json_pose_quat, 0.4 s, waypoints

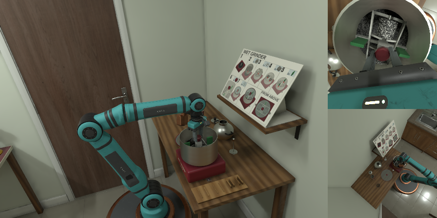R 368 99 210, 0 0 -100, -65 -76 0, 37. Camera 385 -924 926, -16 88 -45, 99 12 -12
{"arm": {"position": [0.368, 0.099, 0.210], "rotation": [0.000, 0.938, -0.345, -0.001], "gripper": 0.037}}

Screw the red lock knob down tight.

{"arm": {"position": [0.368, 0.098, 0.210], "rotation": [0.000, 0.648, -0.762, -0.001], "gripper": 0.033}}
